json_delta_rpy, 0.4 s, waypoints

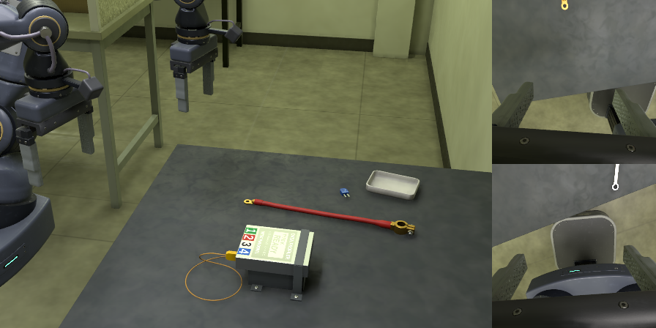R 374 47 269, 0 0 -100, 0 -100 0, 110. L 397 416 247, 0 0 -100, 2 -100 0, 90. Base. Camera 1039 -595 746, -40 78 -48, 89 46 0

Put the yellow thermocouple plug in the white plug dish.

{"right": {"position": {"x": -0.1, "y": -0.8, "z": -0.7}, "rotation": {"roll": 0.1, "pitch": -0.1, "yaw": 0.0}}, "left": {"position": {"x": 99.7, "y": -115.5, "z": -41.0}, "rotation": {"roll": 0.3, "pitch": 0.1, "yaw": 7.5}, "grip": 0.21}}
